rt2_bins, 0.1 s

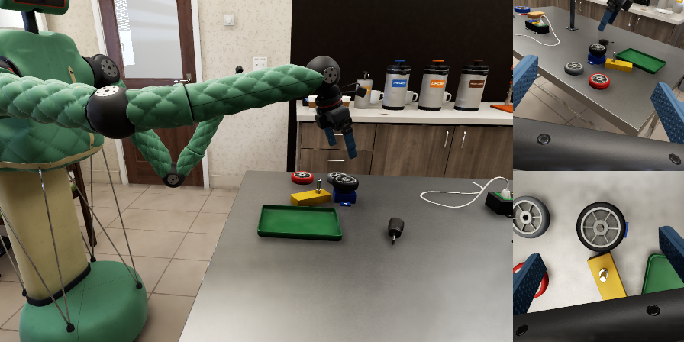R 1106 14 165, 30 18 -94, 52 -85 0, 110. L 722 375 248, 77 -63 -7, -63 -76 -11, 110. Camera 1147 -857 419, -30 88 -36, 95 32 0

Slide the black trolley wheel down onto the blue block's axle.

1 128 128 128 128 128 128 1 128 128 128 128 128 128 0
